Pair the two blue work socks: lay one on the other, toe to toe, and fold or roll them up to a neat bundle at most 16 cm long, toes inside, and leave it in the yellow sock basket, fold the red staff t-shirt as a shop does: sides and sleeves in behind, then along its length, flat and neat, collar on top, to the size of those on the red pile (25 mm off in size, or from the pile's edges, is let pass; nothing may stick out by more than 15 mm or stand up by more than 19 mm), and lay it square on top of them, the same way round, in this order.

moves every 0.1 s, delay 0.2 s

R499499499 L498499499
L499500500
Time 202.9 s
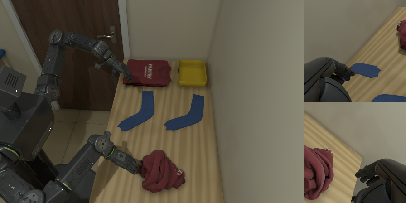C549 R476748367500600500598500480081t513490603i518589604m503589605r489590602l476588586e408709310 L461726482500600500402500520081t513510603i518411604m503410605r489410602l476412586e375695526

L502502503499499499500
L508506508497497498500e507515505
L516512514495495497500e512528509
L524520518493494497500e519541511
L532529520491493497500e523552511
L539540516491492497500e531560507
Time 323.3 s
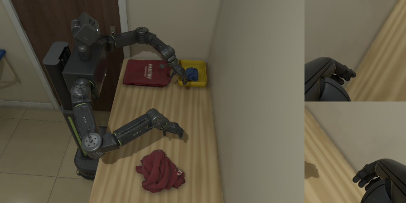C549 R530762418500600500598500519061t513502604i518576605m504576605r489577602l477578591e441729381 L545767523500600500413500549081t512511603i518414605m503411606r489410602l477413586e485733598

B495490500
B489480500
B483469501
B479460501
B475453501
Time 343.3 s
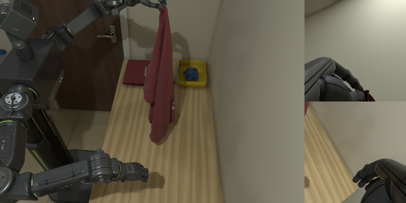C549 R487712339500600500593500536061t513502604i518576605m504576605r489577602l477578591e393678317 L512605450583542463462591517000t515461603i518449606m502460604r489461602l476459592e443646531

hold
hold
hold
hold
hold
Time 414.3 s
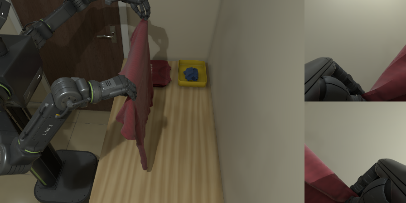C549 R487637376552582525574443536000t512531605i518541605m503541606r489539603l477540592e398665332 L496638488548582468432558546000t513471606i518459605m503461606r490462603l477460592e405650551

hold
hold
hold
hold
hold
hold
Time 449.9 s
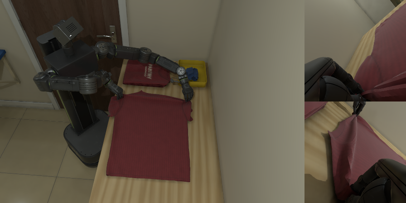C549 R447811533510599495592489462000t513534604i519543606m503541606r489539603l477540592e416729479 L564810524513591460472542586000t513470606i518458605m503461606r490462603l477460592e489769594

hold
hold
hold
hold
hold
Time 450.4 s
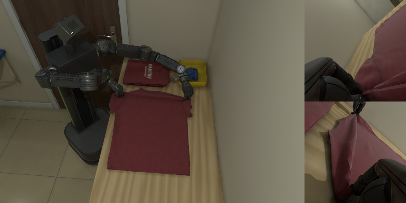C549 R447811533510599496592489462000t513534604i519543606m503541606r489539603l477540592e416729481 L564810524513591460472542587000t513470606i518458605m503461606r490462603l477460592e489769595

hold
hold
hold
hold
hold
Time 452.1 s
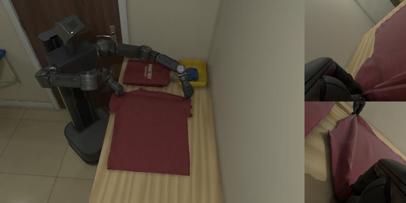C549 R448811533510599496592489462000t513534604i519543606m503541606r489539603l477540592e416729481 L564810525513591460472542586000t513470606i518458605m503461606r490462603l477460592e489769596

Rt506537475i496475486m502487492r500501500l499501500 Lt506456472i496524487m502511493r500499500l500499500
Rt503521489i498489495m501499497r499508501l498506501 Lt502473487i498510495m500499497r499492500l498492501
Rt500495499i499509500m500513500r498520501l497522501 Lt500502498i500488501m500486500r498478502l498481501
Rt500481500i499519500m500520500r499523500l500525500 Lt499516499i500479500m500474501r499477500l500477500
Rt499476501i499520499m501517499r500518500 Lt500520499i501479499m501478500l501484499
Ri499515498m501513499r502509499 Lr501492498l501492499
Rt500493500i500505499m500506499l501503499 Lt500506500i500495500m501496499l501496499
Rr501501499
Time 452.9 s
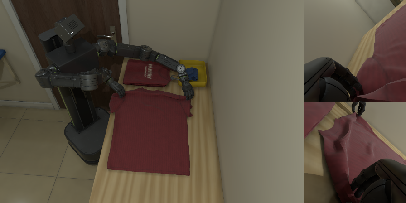C549 R447811534510599496592490462032t513517604i518563606m503560605r488562603l476565593e416729481 L564810525513591460472542586033t513483605i518438605m503437606r489438603l476437592e489769596

Rt500501500i500498500 Li500501500m500501500
Lt500499500
Ri500499500
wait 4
L497498500
R498499499 L496497499
hold
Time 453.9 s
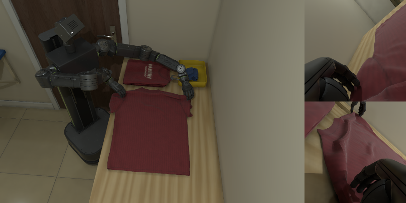C549 R447811534510599496592490462038t513514604i518564605m503565605r490564602l477566592e416729481 L564810525513591460472542586037t513486605i518436605m503436605r489436602l477434592e489769596

hold
L498499500
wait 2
R498495501500500499500 L499493502
R497490502499500498500e499490505 L499486504501499501500
R497484503e498484507 L499480506502498501500
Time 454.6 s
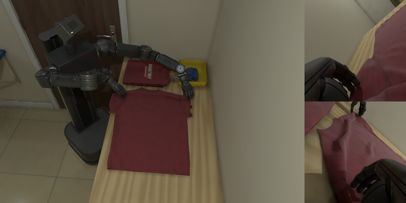C549 R447811533510599496592490462038t513514604i518564605m503565605r490564602l477566592e416729481 L564810525513591460472542586037t513486605i518436605m503436605r489436602l477434592e489768597

R497481504499499498500e496479508 L498476507503498501500
R497480504499499498500e496481505 L498476507503498501500
R497480503e495483503 L499476505503498501500
R498480499e494485498 L498478502503497501500
R499481495 L497479500503497501500
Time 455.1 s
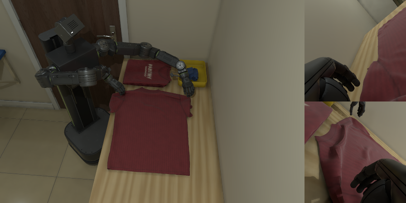C549 R447804535512599495592487463038t513514604i518564605m503565605r490564602l477566592e414721483 L564802527513592463470539587037t513486605i518436605m503436605r489436602l477434592e489763601

R500482489500501500500 L495480497503497501500
R501482484 L493481495503497501500
R501482477500502499500e487494475 L491481493503496501500
R502482472500502499500e485497469 L490481491503496501500
R502482467500503500500e482498465 L488482490503495501500
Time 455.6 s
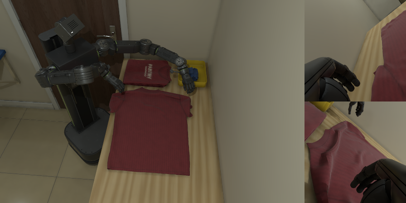C549 R447796530513599495591486462038t513514604i518564605m503565605r490564602l477566592e410716477 L563793526513594469464534587037t513486605i518436605m503436605r489436602l477434592e489758603

R503483462500503500500e478499461 L487482489503495501500
R503483458500503500500e474494464 L485482488503495501500
R504483454500503500500e469485469 L484482486503495501500
R504483451499503500500e467486470 L483482485503495501500
R504482448499504500500e464490468 L482483485502495501500
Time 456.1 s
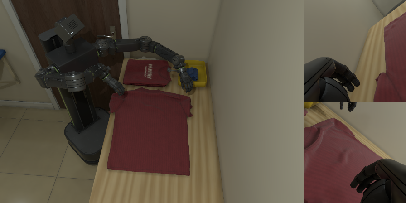C549 R449789516513599494590486459038t513514604i518564605m503565605r490564602l477566592e400714462 L558787522513596473458530586037t513486605i518436605m503436605r489436602l477434592e489754605

R504482445500504500500e462494467 L482484484502495502500
R505483443500504500500e461495469 L482484484503495502500
R505483443500504500500 L481484483503495502500
R505484442499504500500 L480485483503495501500
R505484442499505499500 L480485483503495501500
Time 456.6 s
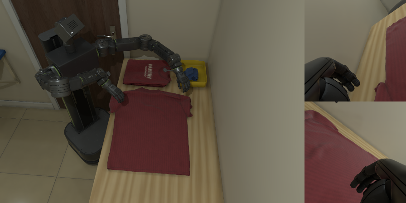C549 R452782493512599494588487454038t513514604i518564605m503565605r490564602l477566592e384710448 L551780516513597478451525583037t513486605i518436605m503436605r489436602l477434592e490751604

R505484442500505499500 L480485483502495502500
R505485443500504499500e469501485 L481486483502495502500
R505485444500504500500 L482486484502495502500
R504486445499504500500 L482487484503495501500
R504486447499504500500 L482487485503496501500
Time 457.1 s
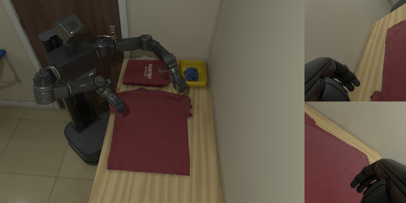C549 R455776468512599493585486449038t513514604i518564605m503565605r490564602l477566592e370711440 L544774509512598483444521580037t513486605i518436605m503436605r489436602l477434592e491749600

R504487450499504499500 L483488485502496501500
R504488453500504499500 L484489486502496502500
R503488457e490502496 L485489488502496502500
R503489460500503500500 L486490489502497501500
R502489466 L488490490501497501500
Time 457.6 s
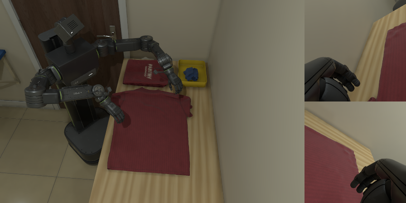C549 R457770447511599492582486444038t513514604i518564605m503565605r490564602l477566592e363713437 L537770502510599487438517577037t513486605i518436605m503436605r489436602l477434592e493747594

R501491471499502500500 L490491492501497501500
R500494481 L493494495
hold
hold
hold
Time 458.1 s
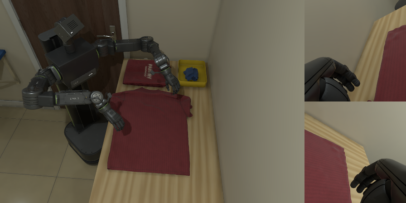C549 R458767434511599492580486442038t513514604i518564605m503565605r490564602l477566592e361713436 L533766499509599489435514575037t513486605i518436605m503436605r489436602l477434592e493746591

L499499500
R499499500
B502498503
B506493511
B512485522
B520477533
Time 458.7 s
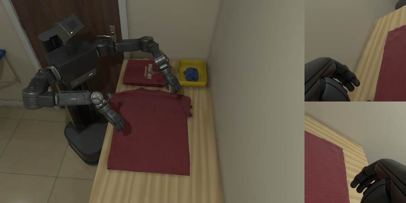C549 R461766434511599491582486444038t513514604i518564605m503565605r490564602l477566592e363713434 L534766500510599489433514573037t513486605i518436605m503436605r489436602l477434592e493746591

B527470544
B532464553
B537459561
B541455567
B544452571
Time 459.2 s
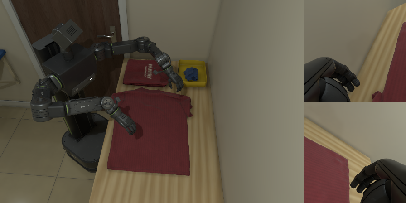C549 R480767428512599494590486458038t513514604i518564605m503565605r490564602l477566592e383713412 L541766506511599491422514561037t513486605i518436605m503436605r489436602l477434592e484746589

B545451574
B546451575
B545452573
B542454569
B539457564
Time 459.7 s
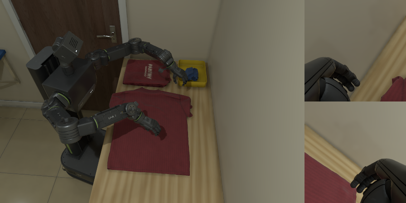C549 R512767428514599498598486484038t513514604i518564605m503565605r490564602l477566592e424713386 L549766519513599495408514537037t513486605i518436605m503436605r489436602l477434592e472746584

B535461558
B529467549
B523474539
B517481528
B510488517
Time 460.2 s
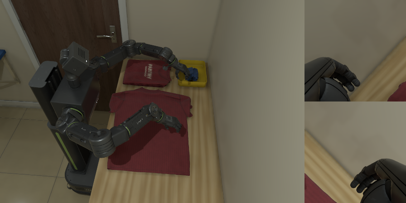C549 R535767433514599500599486504038t513514604i518564605m503565605r490564602l477566592e457713375 L553766530514599498403514518037t513486605i518436605m503436605r489436602l477434592e464746578

hold
hold
hold
hold
hold
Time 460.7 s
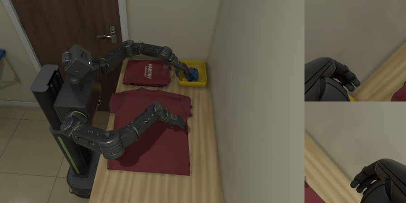C549 R538766435514599501599486507038t513514604i518564605m503565605r490564602l477566592e462713373 L553766532514599498402514515037t513486605i518436605m503436605r489436602l477434592e463746577

hold
hold
hold
hold
hold
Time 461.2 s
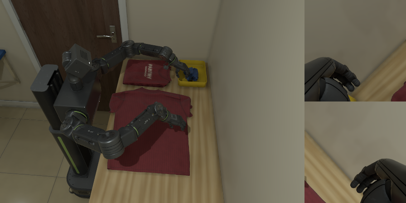C549 R538767434514599501599486507038t513514604i518564605m503565605r490564602l477566592e462713373 L553766532514599498402514515037t513486605i518436605m503436605r489436602l477434592e463746577

hold
R499496499 L499496499
R499490499e501492501 L499489499e501491499
R499480499e501483501 L499480499e502482499
R498472500e501475501 L498471500e502475498
R498468500e501472501 L498468500e502472498
R498468500e501472501 L498467500e502471498
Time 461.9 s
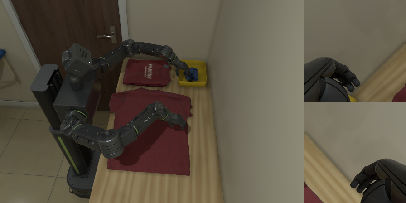C549 R538763434514599501599486507038t513514604i518564605m503565605r490564602l477566592e461708373 L553762532514599498402514515037t513486605i518436605m503436605r489436602l477434592e463741577

R499471499e501473501 L499471499e502472498
R499473499e501474501 L499473499e502473499
R499476499e502475501 L499476499e501475499
R499482499e503479501 L499481499e501478500
hold
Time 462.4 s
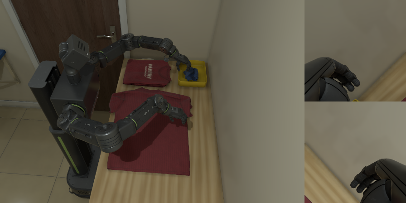C549 R538750434514599501599486507038t513514604i518564605m503565605r490564602l477566592e461696373 L553750532514599498402514515037t513486605i518436605m503436605r489436602l477434592e463729577

hold
R499499500
hold
hold
hold
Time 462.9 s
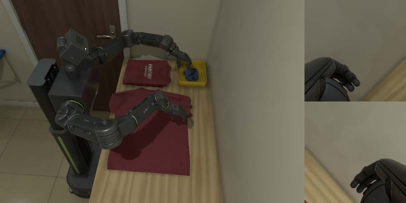C549 R538747434514599501599486507038t513514604i518564605m503565605r490564602l477566592e462693373 L553746532514599498402514515037t513486605i518436605m503436605r489436602l477434592e463726577

R501507492500501500500t500503500i500497500m500497500r500498500l500497500 L501507498r500502500l500502500
R504516485500501501500t501511499i500495500m500498500 L504516496500499501500t501489498i500505499m500503499
R507525477500502502500t500502500i500499500l500498500 L507525494500499502500t500498500i500502500m500502500
R509530472500502503500t501510498i500495499m500497499r500499500 L510530492501498503500t500489498i500505499m500503499
R511534468500503503500t499497500i500501500m500499500 L511534491501498503500t502478493i500512498m500507499
R512538465500503503500e502520492 L512538490501498503500t499503501i500499501m500501501
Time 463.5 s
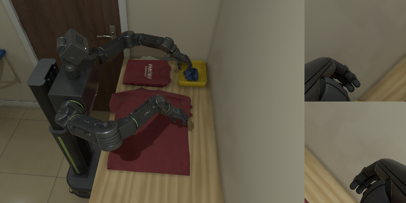C549 R540753430512599500599488506029t513520604i518561605m503563605r490563602l476564592e462697371 L555752531512599498402513514030t513481604i518439605m504438605r489438602l477436592e465728575

R513541462500504503500t499495501e503521493 L512540491500498503500t499510502i500496501m500499501
R513542461500504503500e503521494 L513543490500498503500
R513544460500504503500 L514545490501498503500
R514545460500504503500 L514545489501498503500
R514546461500504503500 L514546490501498503500
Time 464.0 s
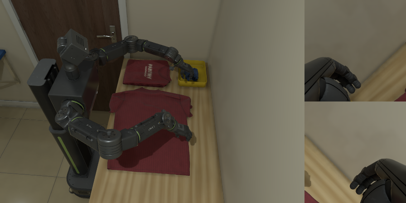C549 R546771413507600500600493501031t512518604i518561605m503562605r490562602l476564592e463706367 L561771527507600499401507511031t512482604i518439605m503439605r489438602l477436592e470734569

R513545462500504503500e506533498 L513545490500498502500e514516477
R511544465500503502500e506534499 L512544491500498502500e512515477
R510542468500503502500 L511542492500498502500
R509540472500503502500 L509540493501498502500
R508537477 L507538494
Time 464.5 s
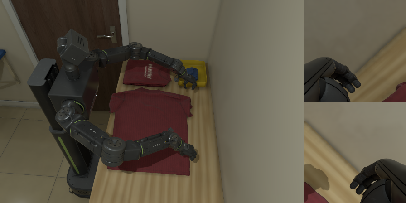C549 R552789399502600500600498496031t512518604i518561605m503562605r490562602l476564592e465719366 L567789523502600500400502509031t512483604i518439605m503439605r489438602l477436592e476741560

R506533483500502501500 L505534496500499501500
R503529489 L503530497
R501525494 L501525499
R499523498 L499523499
R499520500 L499520500
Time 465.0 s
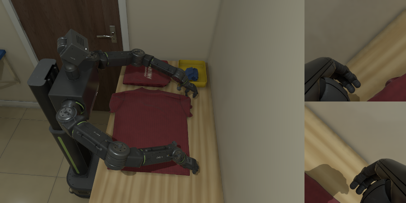C549 R555805390500600500600500493031t512518604i518561605m503562605r490562602l476564592e467728369 L570805521500600500400500507031t512483604i518439605m503439605r489438602l477436592e478747553

R499519500 L499519500
R499516500e504509508 L499516500
R498513501 L498513500
R498508501 L498508500
hold
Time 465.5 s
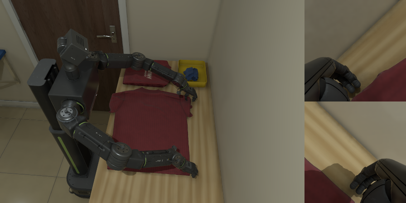C549 R555813390500600500600500493031t512518604i518561605m503562605r490562602l476564592e468733371 L570813521500600500400500507031t512483604i518439605m503439605r489438602l477436592e478751550

hold
Rt500499500
hold
hold
R497500500t500504500i500496500m500496500r500495500l500495500 L497502500t500496500i500504500m500505500r500505500l500506500
R496500501 L495502501
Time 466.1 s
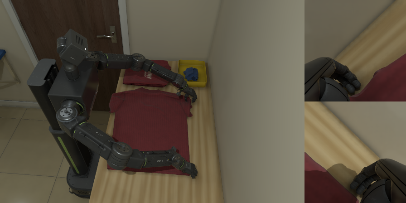C549 R555814390500600500600500493031t512518604i518561605m503561605r490562602l476564592e469733372 L570814521500600500400500507031t512482604i518439605m503439605r489438602l476436592e478751549

R494500501i500496500m500496500r500495500l500495500 L493501501t500496500i500504500m500505500r500505500l500506500
R493500501t500503500i500496500m500496500r500495500l500495500 L493502501t501496500i500504500m500505500r500505500l500505500
R493500501t501503500i500496500m500496500r500495500l501495500 L493502501i500504500m500505500r500505500l500505500
R493500501i500496500m500496500r500495500l501494500 L493501501t500498501i500504500m500505500r500505500l501505500
Rt500502501i500496500m500496500r500495500l500494500 Lt500499501i500505500m500505500r500505500l501505500
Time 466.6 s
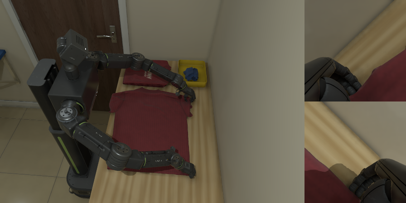C549 R553814390500600500600500493019t512524604i518555605m503555605r490554602l476556592e468733370 L568814521500600500400500507017t513475604i518445605m504447605r489446602l476445592e477752551

Ri500496500m500496500r500495500l500495500 Lt500499501i500505500m500505500r500505500l500505500
Rt500502501i500495500m500495500r500495500l500495500 Lt500498501i500505500m500506500r500505500l500505500
Rt500503500i500495500m500495500r500495500l500494500 Lt500498501i500505500m500506500r500505500l500505500
Rt500504500i500495500m500495500r500495500l500494500 Lt500497501i500506500m500506500r500505500l500505500
Rt500505500i500495500m500495500r500495500l500494500 Lt500495500i500506500m500507499r500505500l500505500
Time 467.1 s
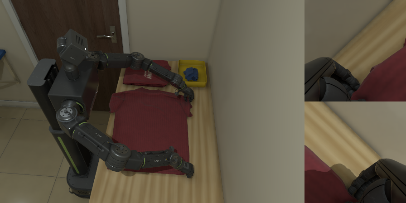C549 R552814390500600500600500493009t512528604i518549605m503549605r490547602l477548592e467732369 L567814521500600500400500507006t513471605i518451606m503454606r489453602l477452592e477752553

Rt500505500i500495500m500495500r500495500l500494500 Lt500494500i500507499m500507499r500505500l500505500
Rt500505500i500494500m500495500r500495500 Lt500493499i500508498r500505500l500505500
Rt500506500i500494499m500495500r500496500 Lt500497499i500508498r501504500
Rt500507499i500494498m500494499 Lt501483494i499509497m501506497
Rm500497499 Lt503468484i498517492m501511494
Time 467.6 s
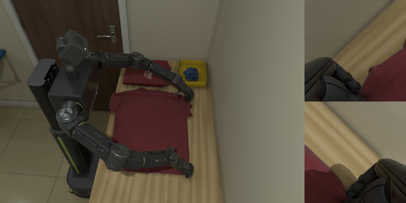C549 R552814390500600500600500493000t512531606i518542606m503543606r489539603l476540592e467732369 L567814521500600500400500507000t513470606i519457606m503459607r489461602l476460592e477752553

Rt503525490i498487494m501493496 Lt506456472i497524487m502514491r500501500
Rt505539478i497479489m502489493 Lt507456471i497525486
Rt507545470i496475486m502486492
Rt507543470m502487492 Lm502514491
Ri496474485
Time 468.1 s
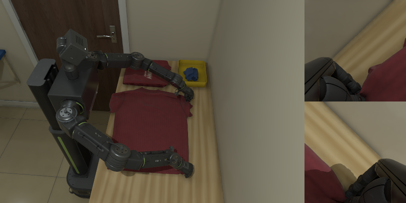C549 R552814390500600500600500493000t512534605i518542606m503541606r489538602l476539592e467732369 L567814521500600500400500507000t513467605i518456606m503460606r490462602l476460592e477752553

Rt508541471
Rt508540472
hold
L498501500
R498496500500500499500 L496494500500500499500
R496489500500500498500 L494485501e498491511
R494482500500500497500 L492474501500500497500
R492476500500500496500 L489465502500500497500
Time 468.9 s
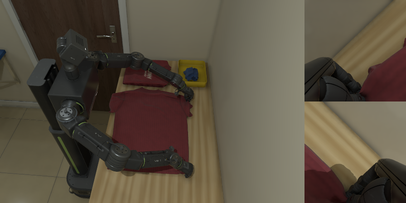C549 R552813390500600500600500493000t511536604i518542605m503542606r489538602l476539592e466732368 L567813521501600500400501507000t513466605i518455606m503460606r490462602l476460592e476751554

R491474500500500496500 L486462502500500496500
R490475500500500496500e492487489 L485464502500500496500
R489478500499500497500 L484467502500500497500
R488481501500500497500 L481470501499500497500
R486482502500500497500 L477472502499500497500
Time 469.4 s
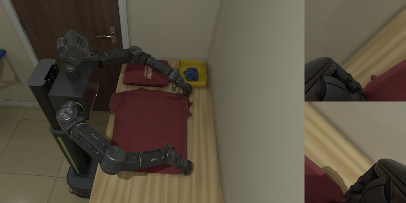C549 R549804390506600500600494493000t511537604i518541605m503542606r489538602l476539592e462726362 L562799522506600500400506507000t513466605i518455606m503460606r490462602l476460592e472745564

R483483501500500497500 L473475502499500497500
R481485501500500497500 L470479503500500497500
R480489502500500496500 L468483502500500497500
R479493502500500496500 L465489503500500497500
R477496502500500496500 L462494503499500497500
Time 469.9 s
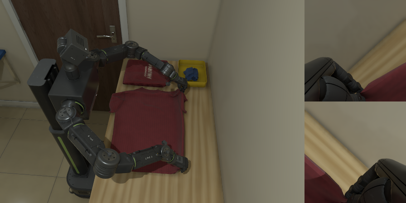C549 R543797390511599499599489493000t511537604i518541605m503542606r489538602l476539592e455724356 L552789523511599500401511507000t513466605i518455606m503460606r490462602l476460592e465742573

R475498502500500496500 L459497504499500497500
R473499502500500496500e483502488 L457498504499500496500e474494521
R474499502500500496500 L459498503500501496500
R477499502500500497500 L463499503500501497500
R485500501500500498500 L474500502
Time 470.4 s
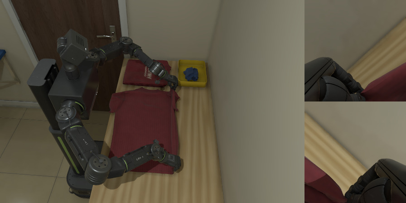C549 R533795391517599499598483493000t511537604i518541605m503542606r489538602l476539592e447725350 L536786524517598499402517507000t513466605i518455606m503460606r490462602l476460592e453740583

R492500501
hold
hold
hold
hold
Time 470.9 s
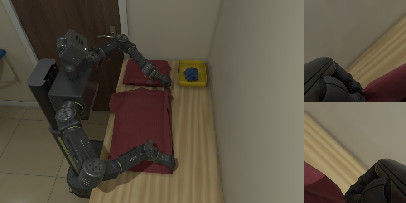C549 R529795392519598499598481493000t511537604i518541605m503542606r489538602l476539592e445726348 L529786524519598499402519507000t513466605i518455606m503460606r490462602l476460592e449739585

hold
hold
L499500501
hold
R499499500 L499500501
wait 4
R494503500499500498500 L491504501500500497500
